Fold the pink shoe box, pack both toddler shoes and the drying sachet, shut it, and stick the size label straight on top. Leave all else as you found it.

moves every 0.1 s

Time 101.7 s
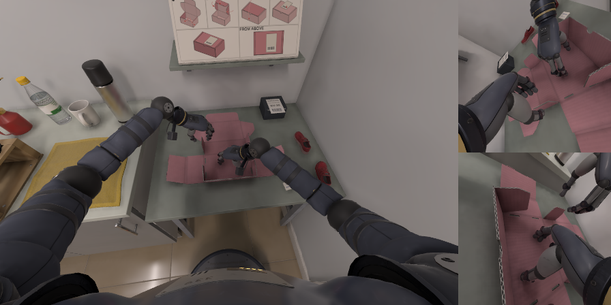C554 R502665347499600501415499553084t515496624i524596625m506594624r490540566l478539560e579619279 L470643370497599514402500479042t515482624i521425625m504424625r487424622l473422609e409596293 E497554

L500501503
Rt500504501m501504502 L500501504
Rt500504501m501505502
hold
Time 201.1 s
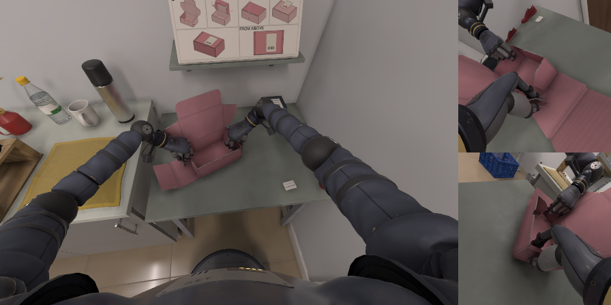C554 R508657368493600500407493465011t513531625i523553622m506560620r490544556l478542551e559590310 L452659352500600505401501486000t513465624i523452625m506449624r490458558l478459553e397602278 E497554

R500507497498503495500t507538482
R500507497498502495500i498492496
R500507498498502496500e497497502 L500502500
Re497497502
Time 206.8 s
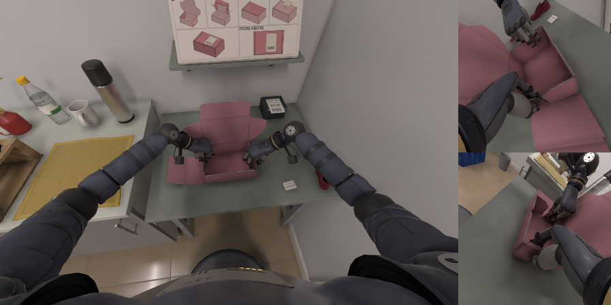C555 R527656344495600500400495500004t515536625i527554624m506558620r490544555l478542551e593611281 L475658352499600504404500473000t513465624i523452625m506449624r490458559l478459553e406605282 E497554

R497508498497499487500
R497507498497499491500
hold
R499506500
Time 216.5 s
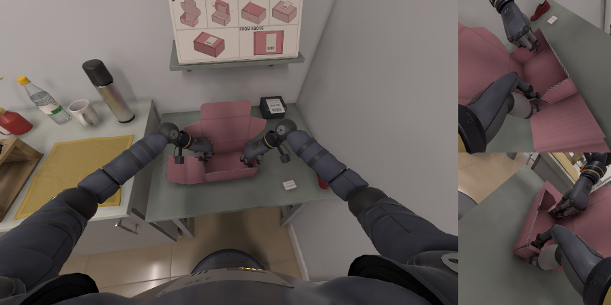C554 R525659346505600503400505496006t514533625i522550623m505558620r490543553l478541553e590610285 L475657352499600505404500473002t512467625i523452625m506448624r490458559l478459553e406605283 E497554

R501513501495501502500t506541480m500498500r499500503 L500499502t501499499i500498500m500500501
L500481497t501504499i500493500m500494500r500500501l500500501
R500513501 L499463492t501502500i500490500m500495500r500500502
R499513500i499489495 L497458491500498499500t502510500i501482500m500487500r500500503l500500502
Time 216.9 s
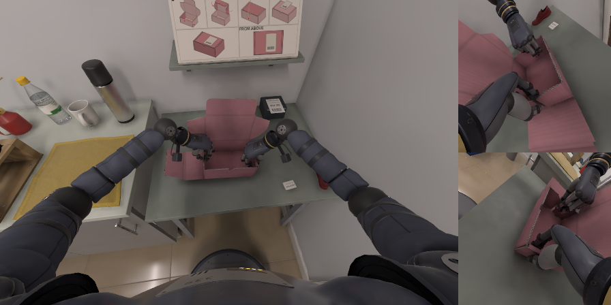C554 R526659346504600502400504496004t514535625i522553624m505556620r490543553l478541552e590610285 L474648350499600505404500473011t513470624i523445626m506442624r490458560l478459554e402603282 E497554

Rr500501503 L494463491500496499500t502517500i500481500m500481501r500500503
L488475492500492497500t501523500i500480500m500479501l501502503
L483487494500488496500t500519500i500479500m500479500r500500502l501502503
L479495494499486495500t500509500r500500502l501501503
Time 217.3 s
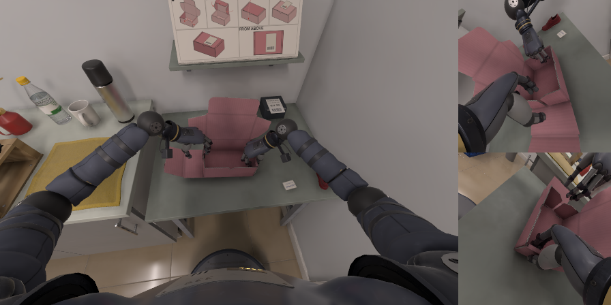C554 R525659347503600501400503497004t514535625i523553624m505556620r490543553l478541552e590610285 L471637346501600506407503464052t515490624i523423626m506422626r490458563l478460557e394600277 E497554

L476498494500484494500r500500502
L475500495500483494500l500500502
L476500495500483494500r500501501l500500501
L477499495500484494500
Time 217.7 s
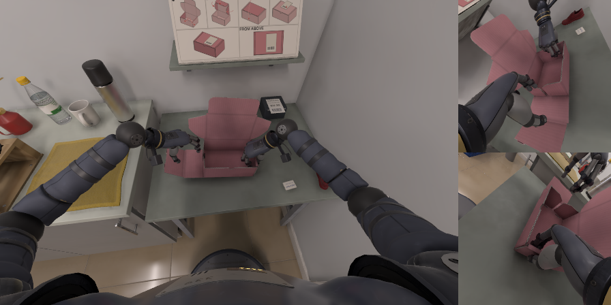C554 R526659347503600501400503497004t514535625i523553623m505556620r490543553l478541552e590610285 L460635342510599508421512439068t515495624i523412626m506412625r490459565l479461559e385599265 E497554

L477499495501484494500r500501501
L476500495501483495500
L477502495500483495500
L479505496499483496500
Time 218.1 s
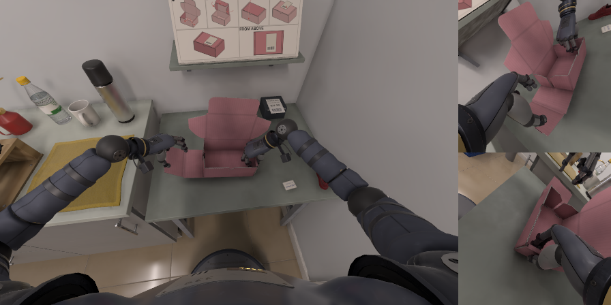C554 R526659347503600501400503497004t514535625i523553623m505556620r490543553l478541552e590610285 L450634339516598512441519422068t515495624i523412626m506412625r490460566l479461559e378597253 E497554

L481508498499483497500
L483510499499483498500
L483512500499483499500
L484514500499483499500
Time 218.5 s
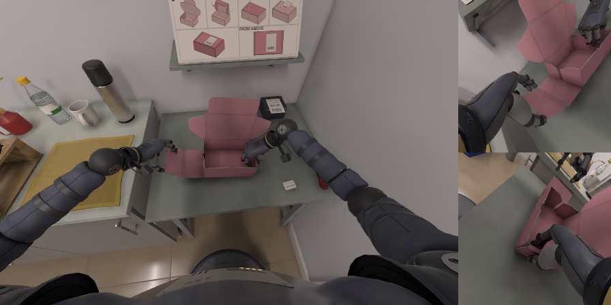C554 R526659347503600501400503497004t514535625i523553623m505556620r490543553l478541552e590610285 L441637337516598516464520409068t515495624i523412626m506412625r490460566l479461559e376599244 E497554

L484514500498482499500
L484513500498482499500
L484513500499482499500
L484514500499483499500
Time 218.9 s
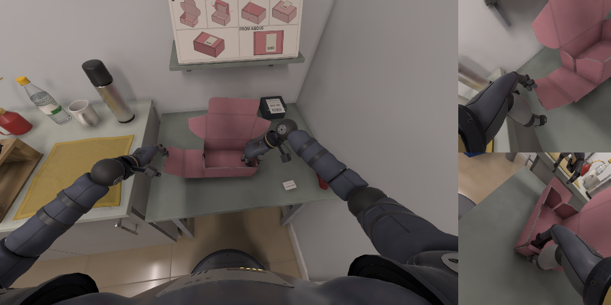C554 R526659347503600501400503497004t515535625i523553623m505556620r490543553l478541552e590610285 L434642336513597518491519402068t515495624i523412626m506411625r490460566l479461559e380604238 E497554

L485515500498483499500
L488520502495486501500
L492527503492490503500
L498535504488494505500
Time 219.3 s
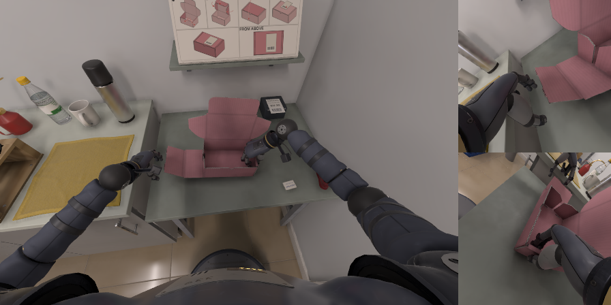C554 R526659347503600501400503497004t514535625i523553623m505556620r490543553l478541552e590610285 L429651336509599514512513401068t515495624i523412626m506412625r490460566l479461559e386611236 E497554

L502539504486497506500
L502526504491500504500
hold
L500501501499500501500
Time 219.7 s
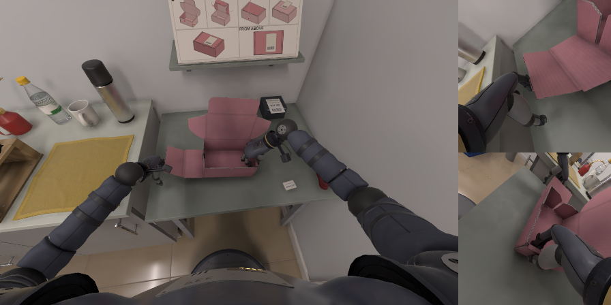C554 R525659346503600501400503497004t515535625i523553623m505556620r490543553l478541552e590610285 L429661336504600501513500401068t515495624i523412626m506412625r490460566l479461559e390614241 E497554

hold
hold
hold
hold
L500503503
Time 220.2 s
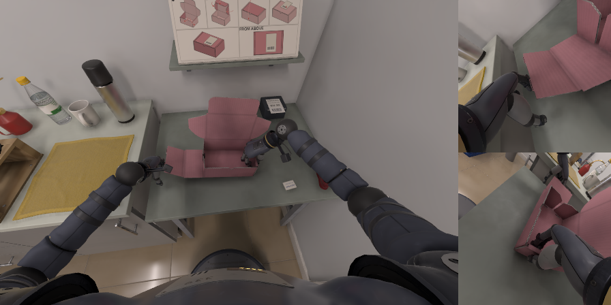C554 R525659347503600501400503497004t515535625i523553623m505556620r490543553l478541552e590610285 L429661336503600501514500401068t515495624i523412626m506412625r490460566l479461559e390615242 E497554

hold
L500503502
hold
hold
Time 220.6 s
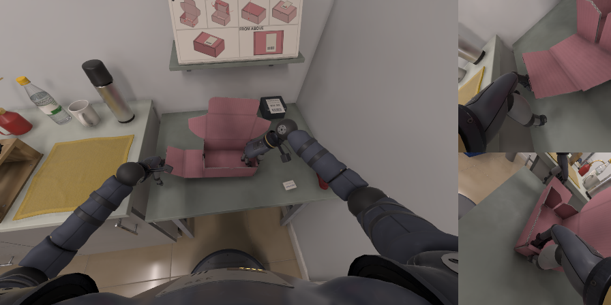C554 R526659347503600501400503497004t515535625i523553623m505556620r490543553l478541552e590610285 L429662336503600501513500401068t515495624i523412626m506412625r490460566l479461559e391615242 E497554

hold
R500510498496500502500
R500507498496501504500
R500505498497501505500
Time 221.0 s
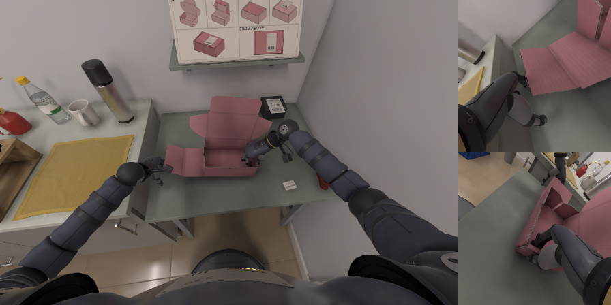C555 R526659346500600500400500498004t514536625i523553624m505557620r490543554l478541552e591611283 L429662336503600500513500401068t515495624i523412626m506412625r490460566l479461559e391615241 E497554

R500503497497500505500
R501501497497500505500
R501499497497500505500t504529487i498490495r500500501
Rt501510497i499496499
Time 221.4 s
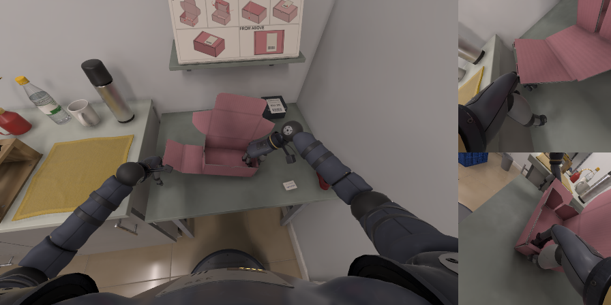C555 R526658345493600499400493498004t515537625i523555624m505557621r490544555l478541552e592611281 L429662336503600500514500401068t515495624i523412626m506412625r490460566l479461559e391615241 E497554

R500500499t499499500i500499500m500501500r500500499
R500500499499500501500t499497500i500501500m500502500
Rt500497499i500503499m500504500
R500500500t500498499i500505500m500504500
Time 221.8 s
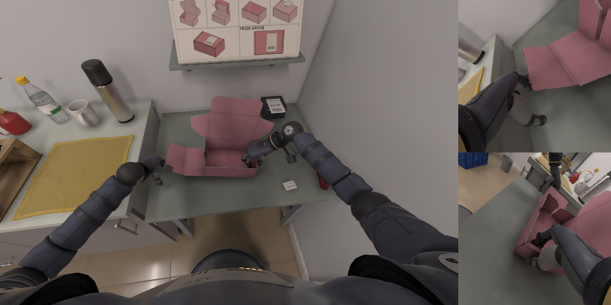C555 R526658344493600498400492498012t514531625i523557624m505560621r490544554l478541551e592611281 L429662336503600500513500401068t515495624i523412626m506412625r490460566l479461559e391615241 E497554

Rt501488499i500513501m500515503r500499504l500499501 L500500500
Rt501484499i500516502m500518504r500497508l501498506
Rt500488499i500513501m501513503r500497509
Rt500496500m501503502l501499503
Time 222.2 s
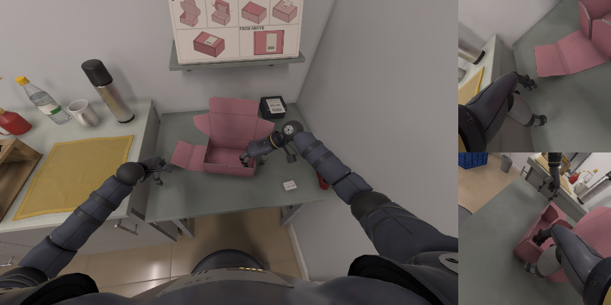C555 R526657345492600498400492498044t515516624i523573625m506577625r490541560l479539557e592611281 L429662336503600500513500401068t515495624i523412626m506412625r490460566l479461559e391615241 E497554

Rt500501500m500498501r500499506l500500502
Rm500498500r500499506
Rm500499500r500500507l500500502
Rt500501500r499500508
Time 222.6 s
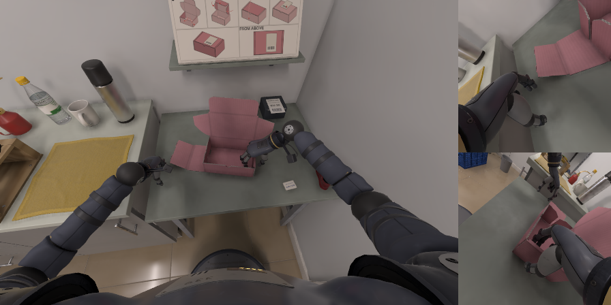C555 R526657345492600499400492498042t515518624i523575625m506575625r490539563l478539559e592611282 L429662336503600500513500401068t515495624i523412626m506412625r490460566l479461559e391615241 E497554

Rr499501509
Rr499501509
R499505500r500502509
Rr500503508
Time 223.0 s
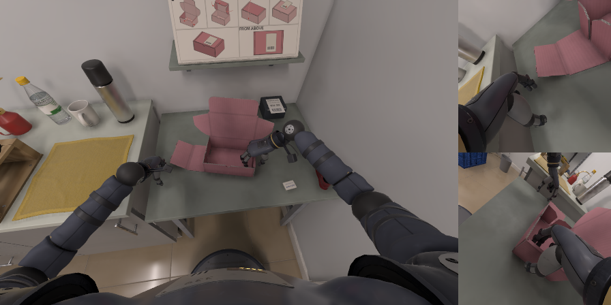C555 R526656345492600499400492498041t515518624i523575625m506575625r490539567l478539559e592611282 L429662336503600500514500401068t515495624i523412626m506412625r490460566l479461559e391615241 E497554

R499503501498500499500t500496500i500505500m500505500
R498486507498501496500t500490500i500511500m500511500
R496470514499504494500
R493469515499508495500r500501500
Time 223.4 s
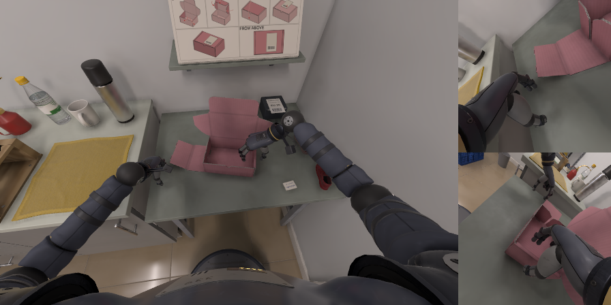C555 R525648349497600499400497503060t515510624i523585625m506585625r490541573l478539559e592608285 L429662335503600500514500401068t515495624i523412626m506411625r490460566l479461559e391615240 E497554

R490480508499512497500r500499497
R487491504500516498500r500499496
R486498502500518499500r500500496
R485501501500518500500r500500498
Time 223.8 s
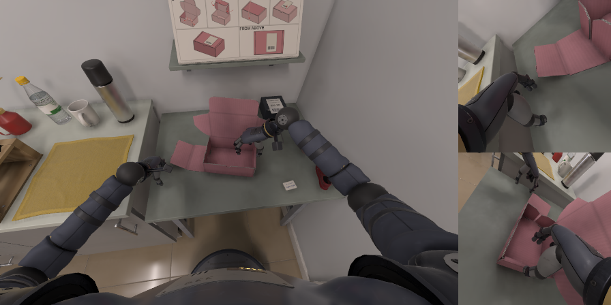C555 R519645351500600498404500527062t515508624i523585625m506586625r490541568l478539559e590609286 L429662336503600500513500401068t515495624i523412626m506411625r490460566l479461559e391615241 E497554

R485501501500518500500r500500498
R486505501500517500500
R488512500500515500500
R492527500500509500500r500499499
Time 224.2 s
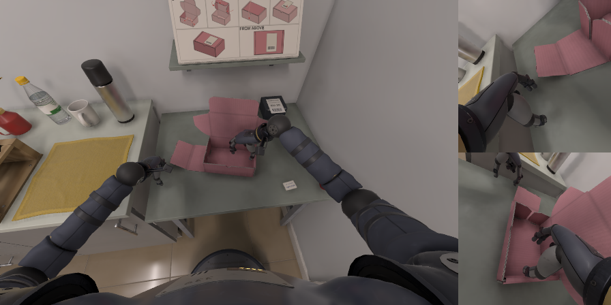C555 R514649351499600498413500549062t515508624i523585625m506586625r490541567l478539559e587612283 L429662336503600500513500401068t515495624i523412626m506412625r490460566l479461559e391615241 E497554

R497541499500504500500
R500543499
R500538499501500500500
R500529499
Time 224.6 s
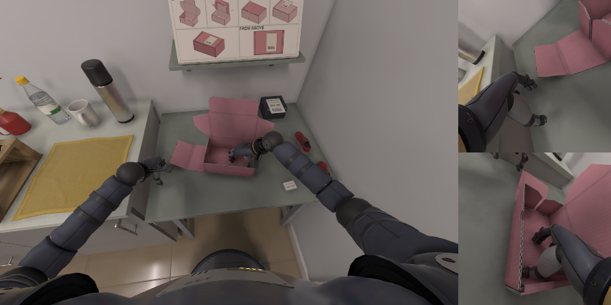C555 R513665351498600498414500551062t515508624i523585625m506585625r490540566l478539559e584617279 L429662336503600500514500401068t515495624i523412626m506411625r490460566l479461559e391615241 E497554

R500521499
R502521498
Rt500502501
Rt500503501m500503501
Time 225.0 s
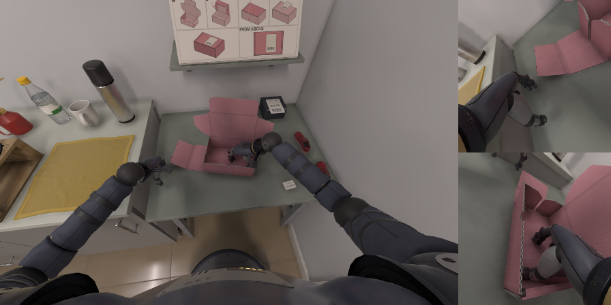C554 R512665353499600499414499551062t515506624i523584625m506583624r490540566l478539559e583617281 L429662336503600501513500401068t515495624i523412626m506412625r490460566l479461559e391615242 E497554

Rm500504501
Rt500504501i501502500m500505501 L500501506500500499500e497497503
Rt500505501i501503501m500506502 L501502521500503495500
Rm500506502 L501503538500505491500
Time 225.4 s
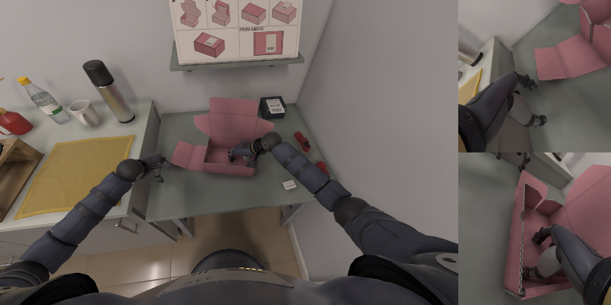C554 R513665353499600499414500551062t515506624i523584625m506583625r490540566l478539559e583617281 L429662342508600501511500401068t515495624i523412626m506412625r490460566l479461559e390614245 E497554

Rm500506502 L502503545500505490500
Rt499505501i501503500m500507502 L504504544501505490500
L511505536501504489500
Rt499506501 L517505527501502488500
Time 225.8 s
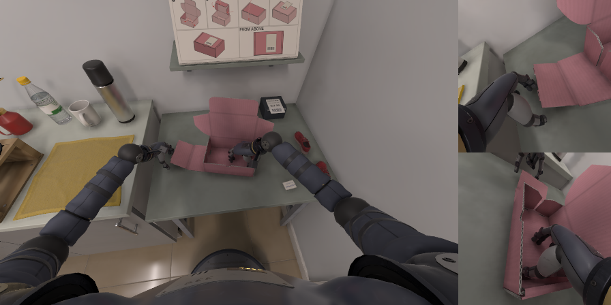C554 R513665353499600499414500551063t515507625i524585626m506583625r490540566l478539559e583617281 L434663358524597501504500400068t515495624i523412626m506412625r490460566l479461559e395614257 E497554

Ri500503500m500508502 L521505517501501486500
Rt499503500i500502500m500505501 L522503508500501485500
Rt500505500i499498500m500500501r500500499 L522502503500501483500
Rt500510500i499495500m500497500r500500497l501501498 L522501502501502483500t501498500
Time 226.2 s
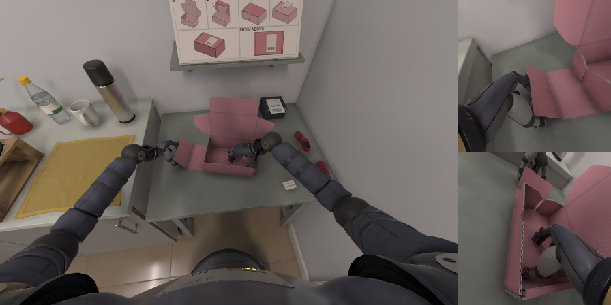C554 R513665353499600499414500551063t515506624i524586626m506583625r490540566l478539559e583617281 L444663360547588501502500400070t514497624i523412626m506412625r490460566l479461559e398616260 E497554

Rt500514500i499493500m500496500 L520498501503504486500t501497500i502500499
Rt500512500i500495500m500498500r500500497l501501497 L518492500506506490500t501497500
Rt500511500i500496500m500499500r500500497 L517488500510508497500t501498501i501500500
Rt500509500i500497500r500500497l500500498 L517486500513508504500
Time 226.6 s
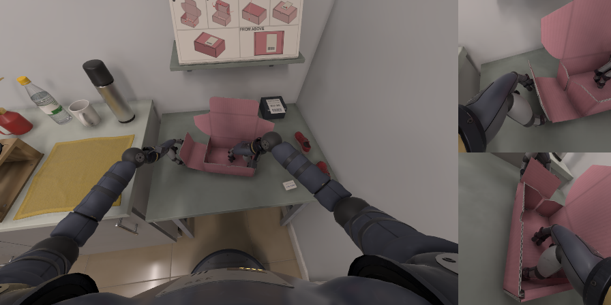C554 R513665353499600499414500551063t515505624i524585625m506582624r490540562l479540556e583617281 L451658359555583507493513401067t515494624i523412625m506412625r490460566l479461559e399617257 E497554

Rt500508500m500501501r500500497l500500498 L518488500513509508500t500501500
Rt500507500i500498500l500500498 L517492500512510509500
Rt500506500i500499500m500502501r500501499 L515494500511512509500
Rl500500501 L514495500511513508500
